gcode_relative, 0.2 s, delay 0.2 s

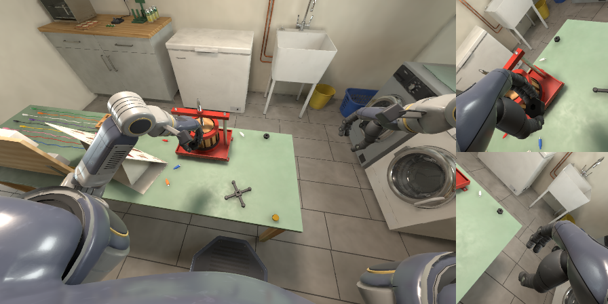R 444 -296 1132, 0 0 -100, 98 17 0, 42, tips 15 18 124, 24 75 125, 6 75 125, -10 40 66, -22 39 60. L 411 181 1059, 0 0 -100, -93 38 0, 27, tips 15 -25 124, 23 -67 125, 6 -66 125, -10 -43 56, -22 -42 51. Base. Camera 105 11 1470, 58 9 -81, 15 -99 0

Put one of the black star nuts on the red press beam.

T1 G91 G1 X0.0 Y0.4 Z0.1 A0.0 B0.0 C0.0 S41.6
T2 G91 G1 X9.8 Y39.9 Z24.8 A-0.1 B0.0 C4.1 S12.3
T2 M100 (thumb) -0.6 4.4 2.0
T2 M100 (index) 0.1 -1.5 1.0
T2 M100 (middle) -0.2 -3.1 1.9
